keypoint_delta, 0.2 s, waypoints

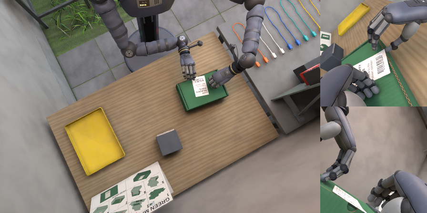R 176 1082 335, 15 50 -85, 9 -87 -49, 24, tips 14 26 125, 21 65 125, 4 65 126, -12 65 122, -27 68 109. L 306 1082 323, -1 100 -1, 90 1 43, 32, tips 15 -23 124, 21 -69 125, 4 -70 125, -12 -72 121, -27 -73 109. Base. Camera 1174, 0 99 15, 100 0 0

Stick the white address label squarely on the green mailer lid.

R501494497502488493499513507t501504500i500500500m500500500l500500500 L500508500484500493511500506t500495500i500499500m500501500l500500500 B500500500
